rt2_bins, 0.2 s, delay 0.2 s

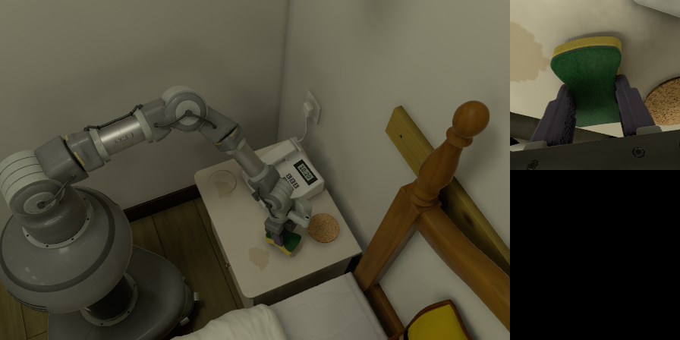R 306 -505 54, -4 -16 -99, 98 -20 -1, 43. Camera -270 -628 1377, 49 18 -85, 37 -93 1

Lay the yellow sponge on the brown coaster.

0 154 107 130 127 127 135 141
